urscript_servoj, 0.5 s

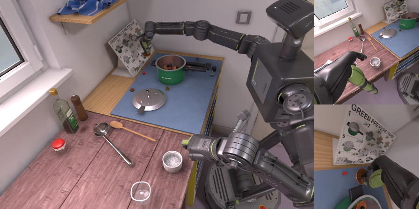R joints 100 37 -104 35 67 -77 58, 641 -526 191, -9 -6 -99, 50 -86 0, 4, tips 15 33 124, 16 58 126, 7 45 63, -10 43 56, -22 42 51. L joints 51 76 -18 100 110 -90 1, 404 352 281, -17 -30 -94, -86 50 -1, 96, tips 15 12 123, 23 -106 124, 6 -106 125, -10 -40 66, -21 -39 60. Torso joints 451. Base. Camera 513 769 877, 5 -74 -67, -100 0 -7
servoj([1.7488, 0.6526, -1.8122, 0.6041, 1.1612, -1.3357, 1.0065]) # right
rq_move(245) # right
set_thumb([0.015, 0.033, 0.124]) # right
set_index([0.016, 0.058, 0.126]) # right
set_middle([0.007, 0.045, 0.063]) # right
set_ring([-0.010, 0.043, 0.056]) # right
set_little([-0.022, 0.042, 0.051]) # right
servoj([0.8907, 1.3321, -0.3075, 1.7514, 1.9256, -1.5634, 0.0219]) # left
rq_move(0) # left
set_thumb([0.015, 0.012, 0.123]) # left
set_index([0.023, -0.106, 0.124]) # left
set_middle([0.006, -0.106, 0.125]) # left
set_ring([-0.010, -0.040, 0.066]) # left
set_little([-0.021, -0.039, 0.060]) # left
set_torso([0.451])
set_base([0.000, 0.000, 0.0000])

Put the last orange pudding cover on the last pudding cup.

servoj([1.7513, 0.6575, -1.8127, 0.6132, 1.1603, -1.3374, 1.0096]) # right
rq_move(255) # right
set_thumb([0.017, 0.044, 0.121]) # right
set_index([0.018, 0.046, 0.122]) # right
set_middle([0.007, 0.045, 0.062]) # right
set_ring([-0.010, 0.044, 0.055]) # right
servoj([0.8866, 1.3375, -0.3044, 1.7563, 1.9294, -1.5591, 0.0230]) # left
set_middle([0.005, -0.106, 0.125]) # left
set_base([0.018, 0.027, -0.1651])
